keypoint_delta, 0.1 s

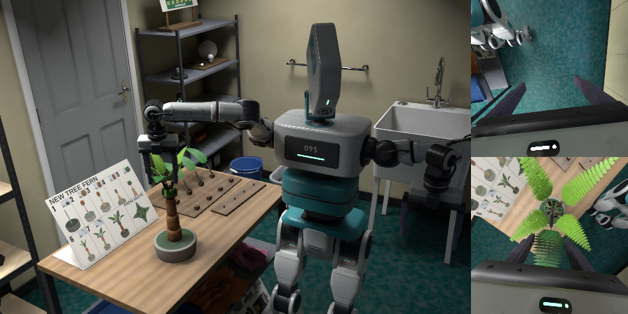R -282 709 1402, 0 100 7, 100 0 -2, 78. L 528 781 1107, 0 100 0, 86 0 -50, 128. Base. Camera 1069, -2 41 91, 100 4 0

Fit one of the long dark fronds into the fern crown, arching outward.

R500500500485500499515500501
